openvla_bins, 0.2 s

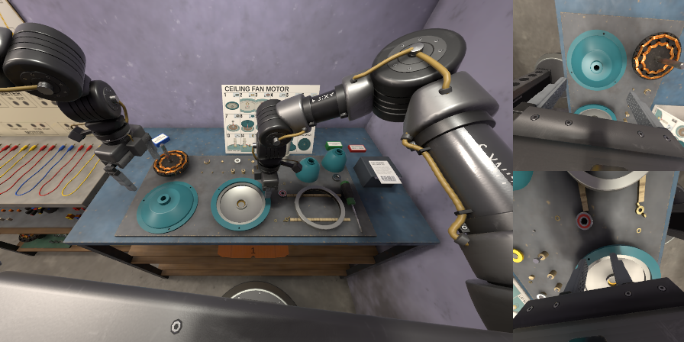R 37 64 612, 0 64 77, 8 76 -64, 41. L -326 -3 497, 0 64 77, 17 -75 63, 110. Base. Head 6 50. Camera 588, 0 -64 -77

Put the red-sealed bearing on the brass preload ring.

159 123 137 128 128 128 95 128 128 128 128 128 128 255 128 128 128 128 128
